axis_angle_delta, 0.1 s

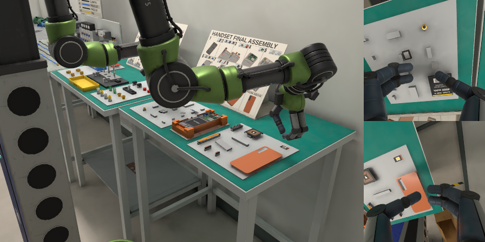R 483 -337 93, 0 0 -100, -26 -97 0, 10, tips 0 -14 129, 12 13 131, -12 13 131. L 451 237 44, -2 -7 -100, 29 95 -7, 38, tips 0 28 130, 12 -28 131, -12 -27 131. Base. Camera -229 -817 527, 54 73 -43, 80 -60 -2

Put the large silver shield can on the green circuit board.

right position: 0.0 0.0 0.0; gripper: 1.0; thumb: 0.0 0.0 0.0; index: 0.0 -0.1 0.0; middle: 0.0 -0.1 0.0
left position: 0.3 0.8 -0.3; rotation: 0.29 -0.10 0.95 3.7; gripper: 1.8; thumb: 0.0 -1.1 0.0; index: 0.0 1.3 0.0; middle: 0.0 1.2 0.0
base: 0.0 0.0 0.0
